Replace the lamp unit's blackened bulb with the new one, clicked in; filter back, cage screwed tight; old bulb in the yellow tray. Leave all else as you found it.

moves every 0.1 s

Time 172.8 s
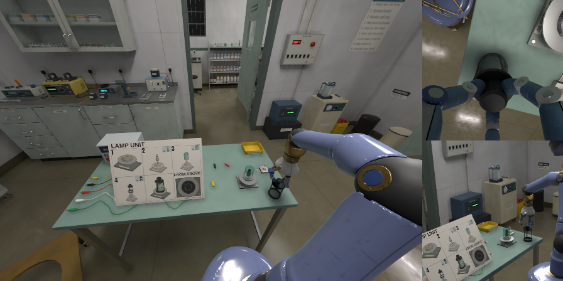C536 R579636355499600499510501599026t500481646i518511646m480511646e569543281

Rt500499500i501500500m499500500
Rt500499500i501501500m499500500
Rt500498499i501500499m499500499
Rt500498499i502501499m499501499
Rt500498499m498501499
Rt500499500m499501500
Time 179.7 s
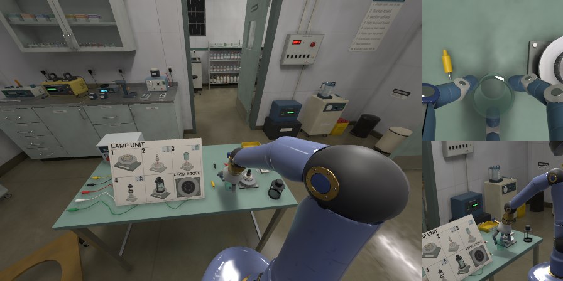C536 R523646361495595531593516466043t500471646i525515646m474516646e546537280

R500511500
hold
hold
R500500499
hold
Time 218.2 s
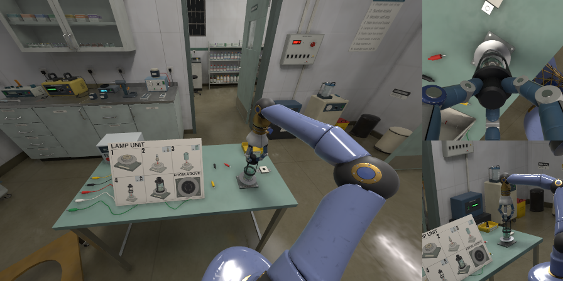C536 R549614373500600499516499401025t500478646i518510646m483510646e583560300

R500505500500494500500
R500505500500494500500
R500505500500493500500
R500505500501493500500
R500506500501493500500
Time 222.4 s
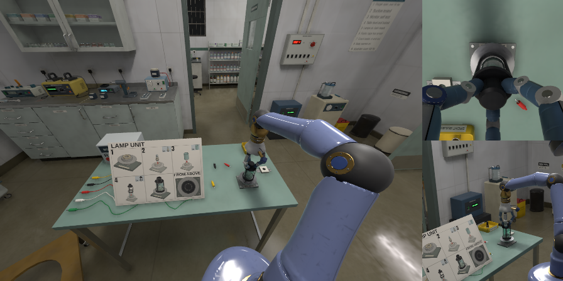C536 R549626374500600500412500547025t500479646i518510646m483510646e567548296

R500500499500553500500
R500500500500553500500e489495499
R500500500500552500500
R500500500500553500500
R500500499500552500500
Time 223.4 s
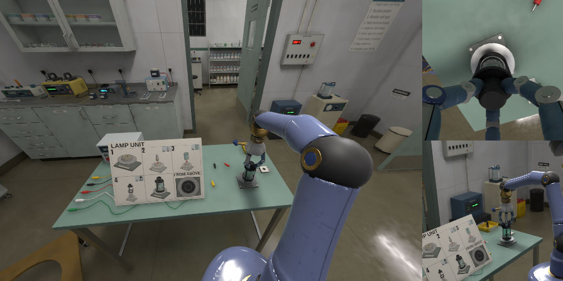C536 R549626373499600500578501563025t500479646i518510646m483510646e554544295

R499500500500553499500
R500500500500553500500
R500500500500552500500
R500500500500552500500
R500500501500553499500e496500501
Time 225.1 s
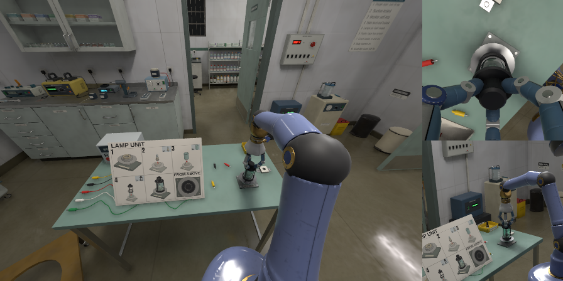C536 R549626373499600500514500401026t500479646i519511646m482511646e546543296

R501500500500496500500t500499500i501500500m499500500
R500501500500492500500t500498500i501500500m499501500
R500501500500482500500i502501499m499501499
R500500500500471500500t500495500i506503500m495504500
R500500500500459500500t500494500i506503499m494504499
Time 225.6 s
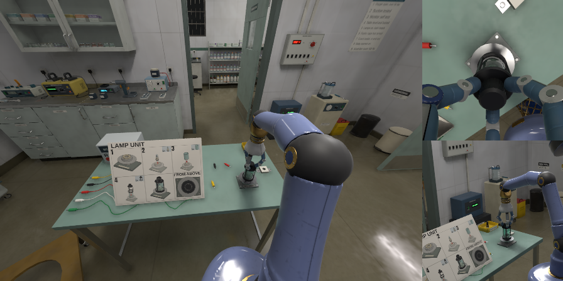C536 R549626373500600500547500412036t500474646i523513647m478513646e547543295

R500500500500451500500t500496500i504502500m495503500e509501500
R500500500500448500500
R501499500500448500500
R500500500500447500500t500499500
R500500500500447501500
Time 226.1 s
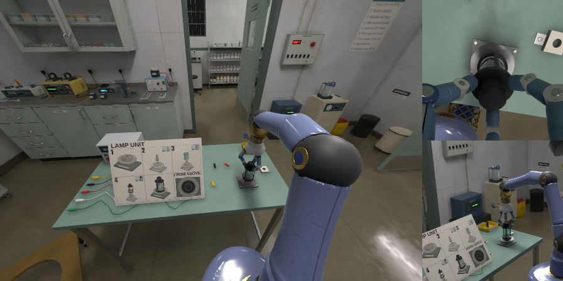C536 R549626373500600500599500490043t500471646i525515646m474515646e550543295

R500500500500447501500
R501499500500447500500
R500499500500447500500e511502500
R500500500500447500500
R500500500500447500500
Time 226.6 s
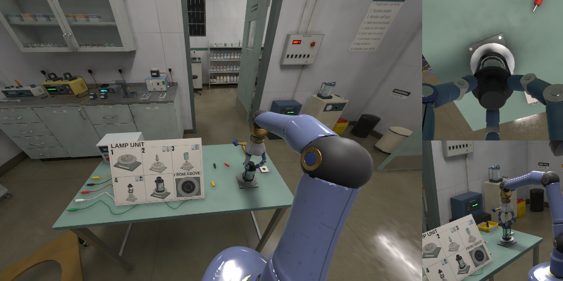C536 R549626373500600500562500578043t500470646i525515646m474515646e555544295

R500500500500447500500
R500500500500448500500
R500500500500448500500e513504501
R500500500500447500500
R501500500500447501500
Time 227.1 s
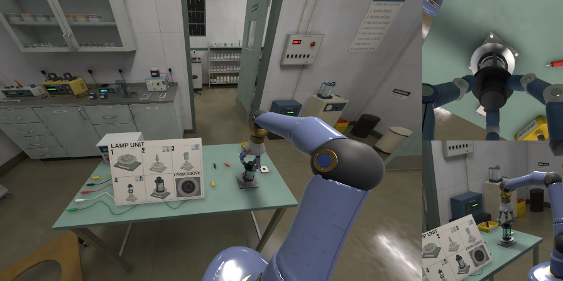C536 R549626373500600500468500595043t500470646i525515646m474515646e560546295

R500500500500447500500
R500500500500448500500
R500500500500447500500e515507502
R500500500500447500500
R500499500500448500500
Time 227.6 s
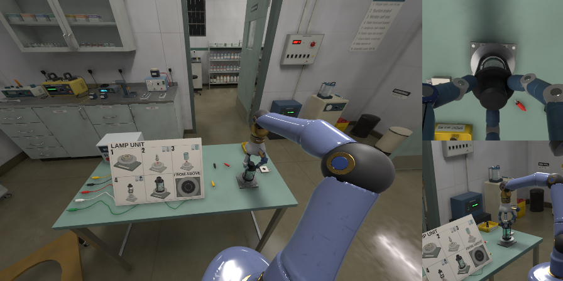C536 R549626373500600500403500525043t500470646i525515646m474515646e567549296

R500499500500447500500
R500500500500447500500e518510503
R500500500500447500500
R500500500501448500500
R500500500501448500500
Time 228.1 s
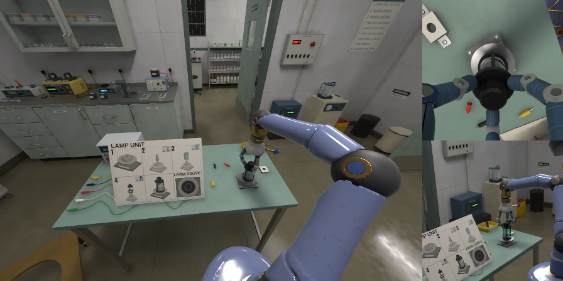C536 R549626373500600500426500433043t500470646i525515646m474515646e576554298

R500501500500447500500e518516506
R500501500500447500500t500502500i498499500m502499500
R500500500500447500500t500504500i496498500m503498500
R500500499500449500500m504498500
R500500500500456500500t500504500i496498500m503498500
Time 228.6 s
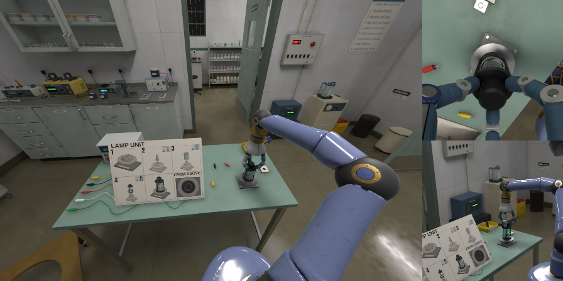C536 R549626373500600500514500401036t500474646i522513646m477513646e585562301

R500500500500465500500t500504500i496498500m503498500e511513505
R500500500500480500500t500504500i496498500m503498500
Rt500504500i496498500m504498500
Rt500499500i496497500m501499500
Rt500504499i494496498m506497498
Rt500515493i482489489m518489490
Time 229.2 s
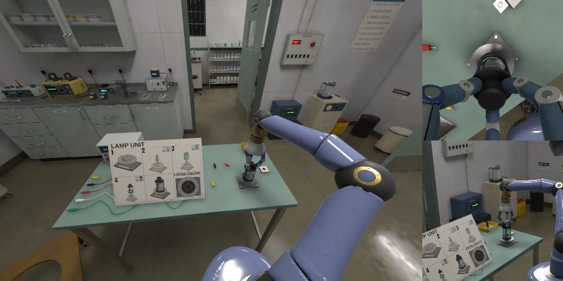C536 R549626373500600499538499407029t500477646i518511647m480511647e587565302

R499500500500502500500t500520490i476486484m524486485
R499500500500507500500t500519491i477487485m523487486
R500500500500520500500
R500499500500533500500
R500499500500544500500t500517492
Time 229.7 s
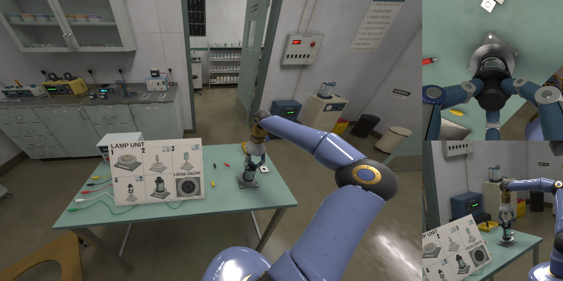C536 R549626373500600499510499401025t500479646i517510646m481511646e585563301

R500499500500551500500t500520490i474485483m525485484
R500499500500553500500t500522488i471484480m528483481
R500499500500553500500t500525486i469482476m530481478e486488496
R500499500500552500500
R500499501500553500500
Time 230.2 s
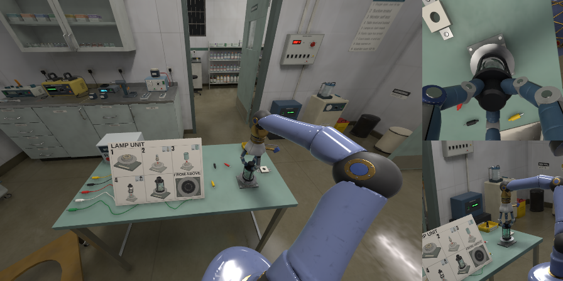C536 R549626373500600500424500435025t500480645i517510646m482511646e577555298

R500499501500553500500t500524487
R500499501500552500500
R500499501500552500500
R500499501499553500500
R500499501500553500500e487494499
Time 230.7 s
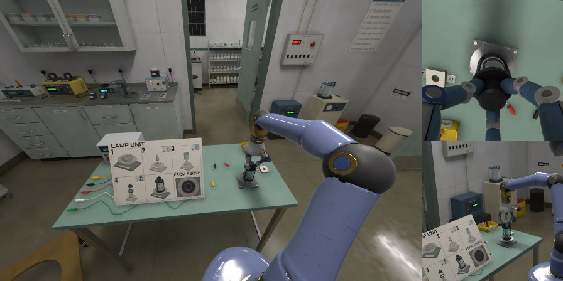C536 R549626373500600499404500528025t500480645i517510646m482511645e568549296

R500499501500553500500
R501499500500552500500i468483477m529481479
R501499501500552500500
R501500500500553500500
R501500500500553500500
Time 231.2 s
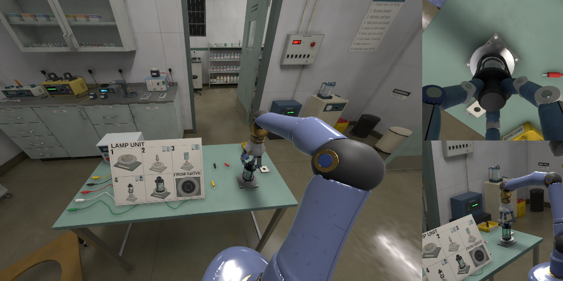C536 R549626373499600500471500596025t500480645i517510646m482511645e560546295

R501499500499552500500e492497501
R501499500499553500500
R501500500500553500500
R501500500500552499500
R501500500500552499500
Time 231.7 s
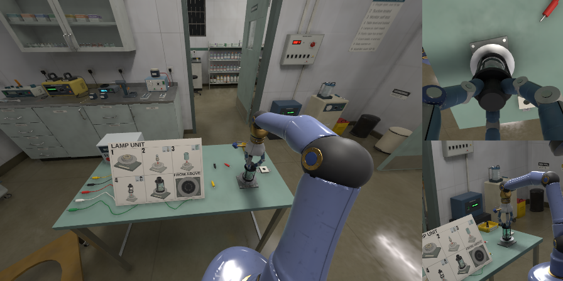C536 R549626374500600500564501577025t500480645i517510646m482511645e555544296

R501500499500553500500e494499499
R501500499500553500500
R500500499500553500500i468484477
R500500499500552500500
R500500499500553500500
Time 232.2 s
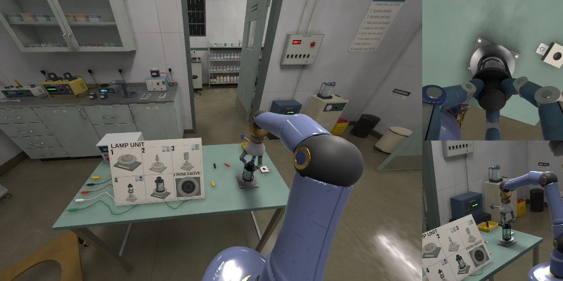C536 R549626374499600500599501489025t500480645i517510646m482511645e551543295

R500500499499553499500
R500500499499553499500
R500500499500552500500
R500500499500551500500e497499499
R499500499500545500500
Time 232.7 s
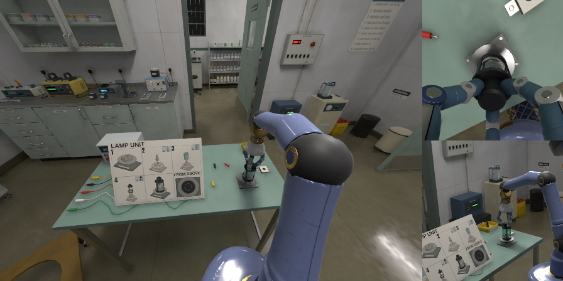C536 R549626373499600500546500411025t500480645i517510646m482511645e547543296

R499500500500536500500
R499500500500520499500
hold
hold
hold
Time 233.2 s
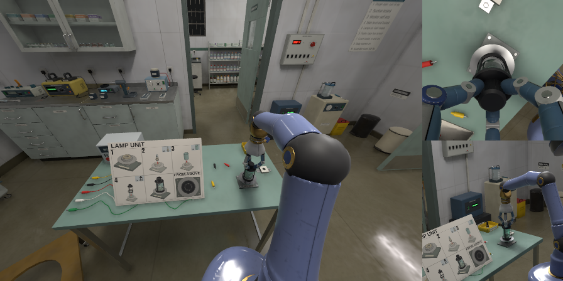C536 R549626374500600500514500401025t500480645i517510646m482511645e546543296

Rt500513494i482491490m516489491
R499500500500499500500t500499500i499500500m501500500
R499500500500496501500i501500500m499500500
R499500500500492501500t500499500i501501500m499501500
R500500500500482500500t500499500i501500500m499501500
R500500500500471500500t500498500i501500500m498501500
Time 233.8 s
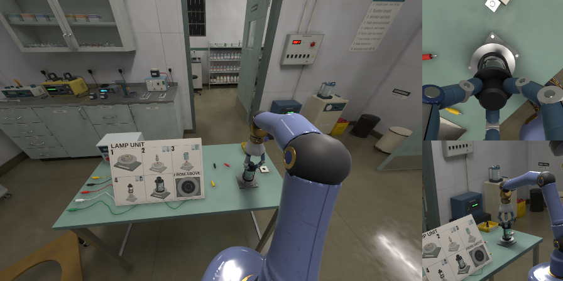C536 R549626373499600500528500404030t500477646i520513647m480512646e546543296

R500500500500460500500t500494500i506502499m495503500
R500500500500451500500t500494500i507503499
R501499500500448500500t500496501i505503500
R501499500500448500500i502501501m498501501e510501499
R500500500500447500500
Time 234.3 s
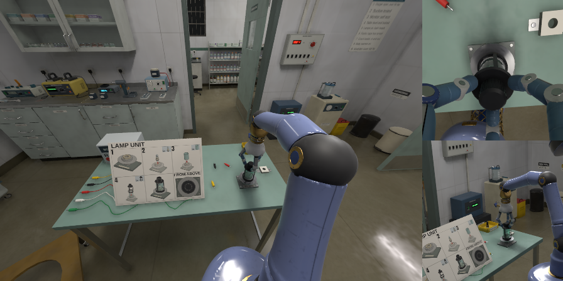C536 R549626373500600500592500460043t500471647i526515646m475515646e550543296

R501500500500447500500
R500500500500447501500
R500500500500447501500
R500499500500447500500
R500499500500447500500
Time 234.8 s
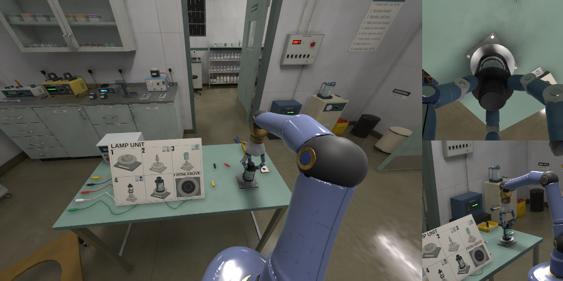C536 R549626373500600500583500556043t500471647i526515647m474515647e553544295

R500500500500447500500e512503500
R501500500500447500500
R501500500500448500500
R499500500500448500500
R500500500500447500500
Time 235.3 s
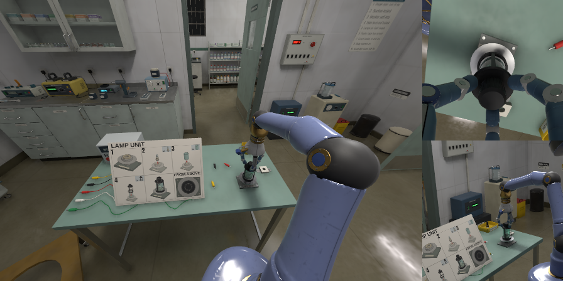C536 R549626373500600500499500600043t500471647i526515647m474515647e559545295

R500500500500447501500
R500500500500447500500e515506501
R500500500500447500500
R500499500500447500500
R500500500500447500500
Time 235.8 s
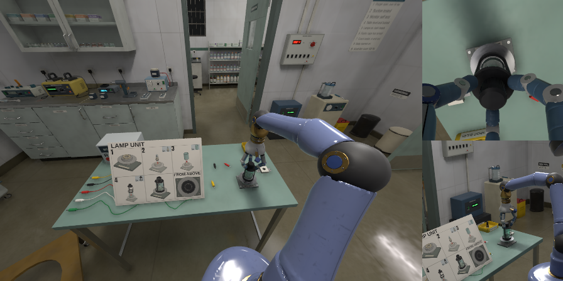C536 R549626373500600500415500553043t500471647i526515647m474515647e566548296

R500500500500447500500
R500500500500447500500e518509503
R500500500500448500500
R500500500500447500500
R500500500501447500500
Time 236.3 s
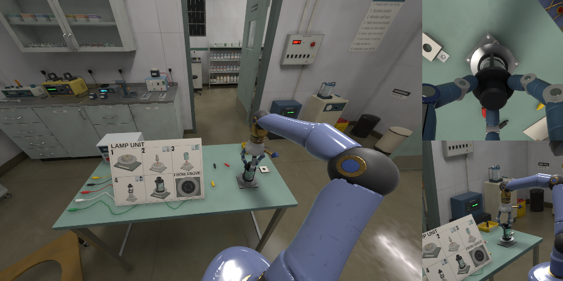C536 R549626373500600499409500457043t500471647i526515647m474515647e574553298

R500500500501448500500e518514503
R500500499500448500500
R500500500500447500500t500503500i497498500m503498500
R500500500500447500500t500505500i495497500m505497500
R500501500500449500500t500505500
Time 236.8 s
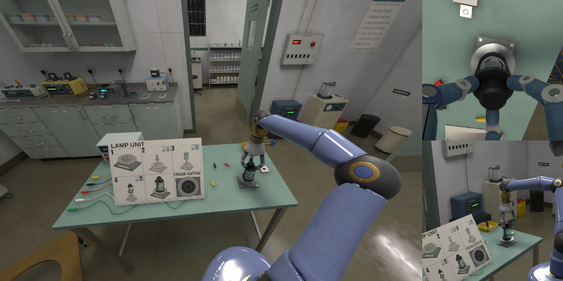C536 R549626373500600500486500401038t500474647i523513647m476514647e583560300

R500501500500456500500t500505500i495497500m505497500e514515506
R500500500500465500500t500505500i495497500m505497500
R500500500500480500500t500505500i495497500m505497500
Rt500502499i498499499m503499499
Rt500511494i486492492m516493492
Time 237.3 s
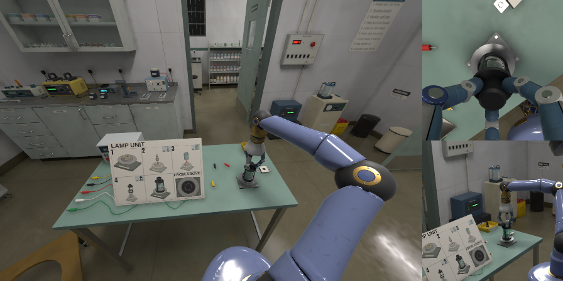C536 R549626373500600500538500407028t500478647i519511648m480511648e587565302

Rt500521489i474485483m527486483
Rt500528484i467481475m534482475
R500499500500502500500t500526485i468481476
R500499500500507500500t500521489i474484483m527485482
R500499499500520500500t500518491i477486486m524487485
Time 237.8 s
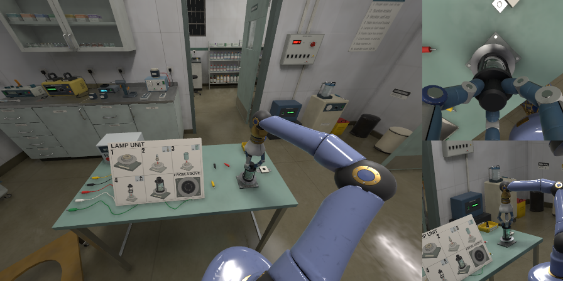C536 R549626373500600499533500406025t500480646i518510646m482511646e587565302

R500499499500533500500m524486485
R500499500500545500500
R500499500500552500500t500521489i473486482m527484482
R500499500500555500500t500523487i470484479m529482479e486486495
R500499500500555500500t500526485i467483476m532481476
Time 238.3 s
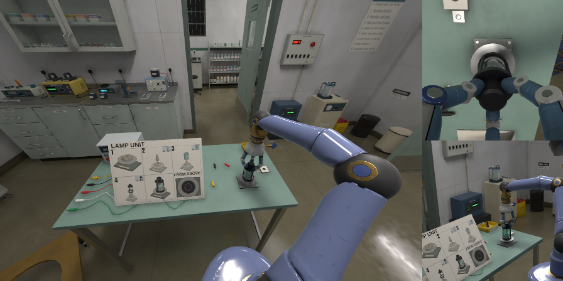C536 R549627373500600500452500412025t500480646i518510646m482511646e580557299

R500499500500555500500
R500499500499555500500t500525486
R500499500500555500500
R500499500500555500500
R500499500500555500500e485492497
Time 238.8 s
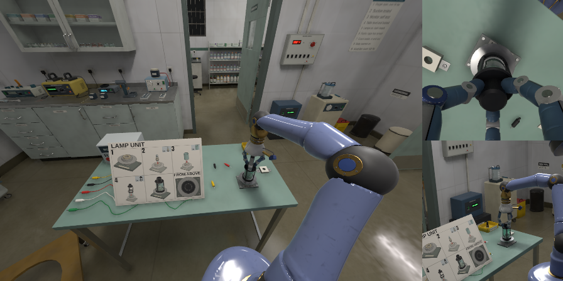C536 R549627373500600500400500496025t500480646i518510646m482511646e570550297

R500499500500555500500
R500499500500555500500
R500499500500555500500
R500499500500555500500
R500499500500555500500m531480477e489496500
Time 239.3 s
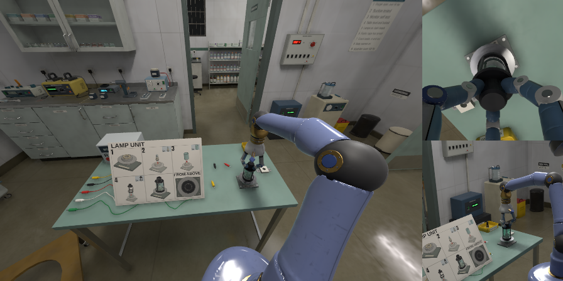C536 R549627373500600500446500584025t500480646i518510646m482511646e562546296

R500499501500555500500
R500499500500555500500
R500499500500555500500
R500499500500555500500
R500499500500555500500
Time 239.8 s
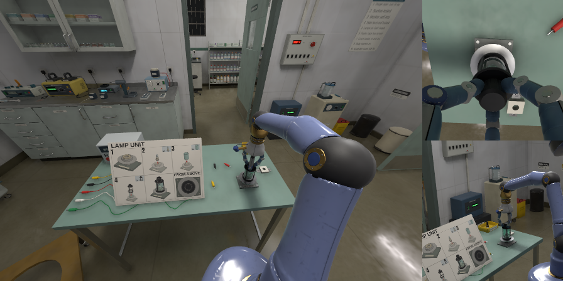C536 R549627373500600500544500590025t500480646i518510646m482510646e556544295

R500499500500555500500e493498501
R501499500500556500500
R501499500500556500500
R500499500500555500500
R500499500500554500500i466484476
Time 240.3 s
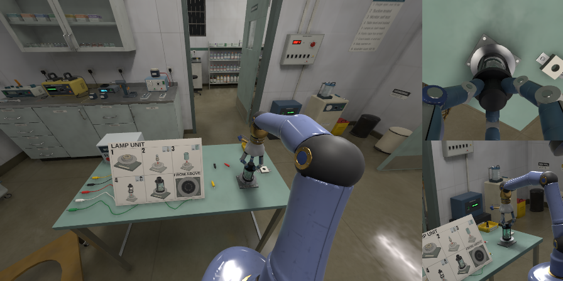C536 R549627373499600500600501508025t500480646i518510646m482510646e551543295

R500499500500549499500
R500499500499542499500
R500499500500535500500e499500500
R500499500500528500500t500523488i469485479m529481480
R501499499500522500500t500519491i473488484m524483485
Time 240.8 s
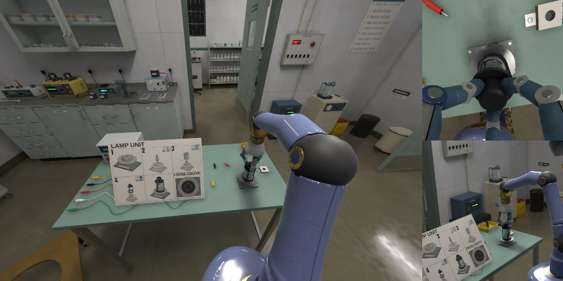C536 R549627374500600500579500438025t500480646i519509646m482511646e549543296

R500499500500518500500t500522489i469487481m526481482
R500499500500517500500t500524487i466486477m528479478
R501500500500516500500t500526486i464486475m529478477
R501500500500512500500
R501499500500508500500i464487475
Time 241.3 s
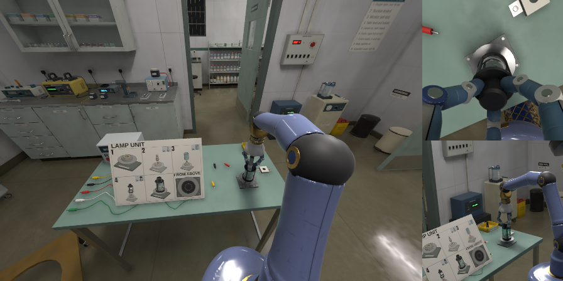C536 R549627373499600500558500418025t500480646i519508646m483512646e548543296

R501499500500506500500m528477477
R501500500500506500500
R501499500500506500500
R501499500500506500500i463489475m527476477
R501500500500506500500
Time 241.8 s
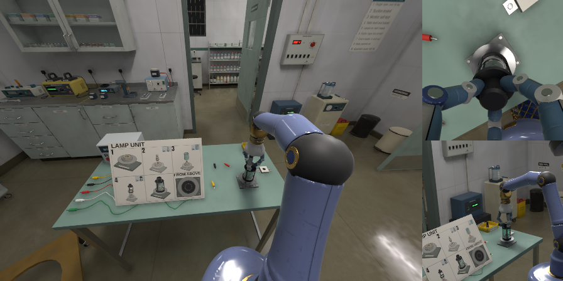C536 R549627373499600500549500413025t500480646i520507646m485513646e547543296

R500500500500500500500t501525486i462490475m526474477
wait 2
Rt501525486i461491475m525473477
hold
Rt501524487i462490475m525475478
Rt500512495i481493491m514488492
Rt500499500i500500501m501500500
Ri500501500m499500500
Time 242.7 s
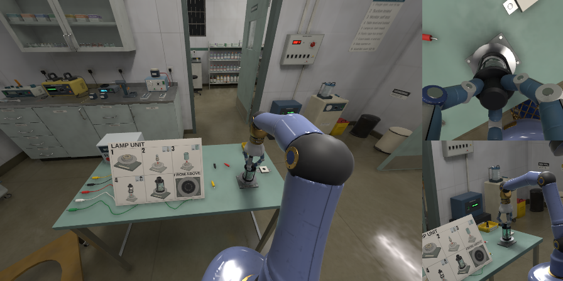C536 R548627373499600500550500413028t500479646i522508647m484514646e547543296

Rt500499500i500501500m498500500
Rt500499499i501501499m498500499
Rt500497500i502502500m498501500
Rt500494500i503505500m494501500
Ri502505500m494500500
hold
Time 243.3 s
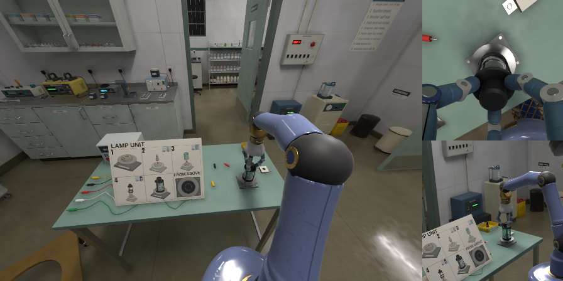C536 R548627373499600500549500413038t500473646i525512647m478515646e547543296

hold
R500492500t500494500i505504500m494503500
R500480500t500489500i509506500m490505500
R504469496502498499500t500484500i513508500m486508500
R509461491506495498500t500483500i515509500m484509500
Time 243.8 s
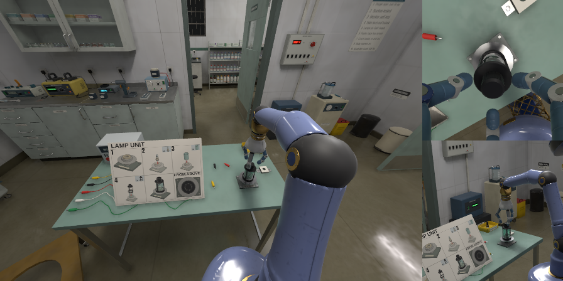C536 R549619373500600501551501414060t500461646i533519647m468519646e546542293

R514463485509493497500t500482500i516510500m484509500
R518470480511491496500t500482500i517510500m483509500
R520476479512489495500t500482500i517510500m484509500
R520477479513489494500m488507500
R518480481512491493500
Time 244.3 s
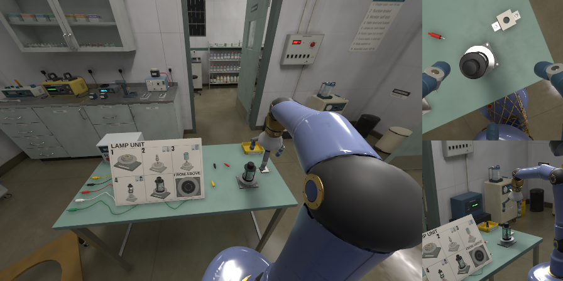C536 R559603364505597523565514426114t500434647i557533647m444532647e540535270

R515483483509492494500
R512486487507494495500
R509490491505496497500
R505494495503497498500
hold
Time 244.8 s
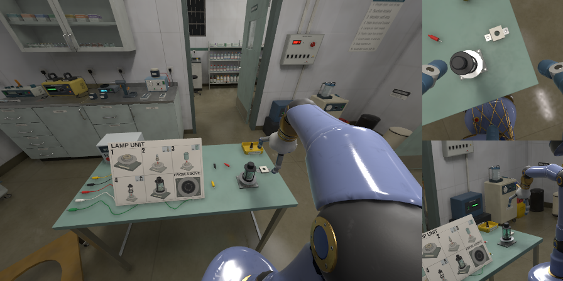C536 R565597358509593537574518435119t500432646i559534647m441534647e535534258

hold
hold
hold
hold
hold
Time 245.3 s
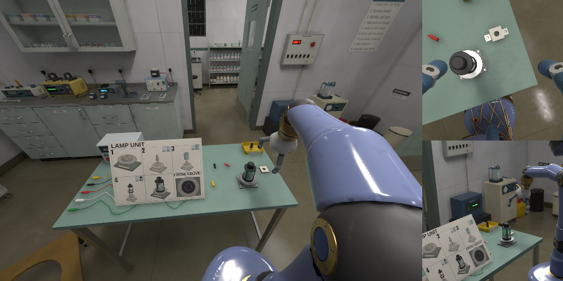C536 R565597358510593537574518435119t500432646i559534647m441534647e535534258

hold
hold
hold
hold
hold
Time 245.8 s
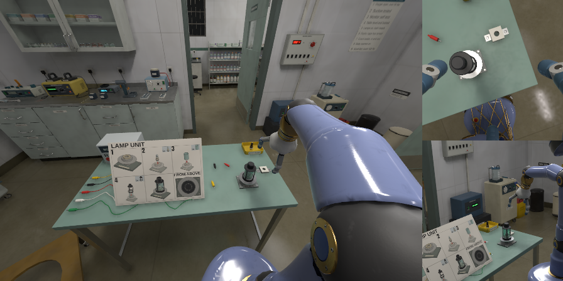C536 R565597358510593537574518435119t500432646i559534647m441534647e535534258

done
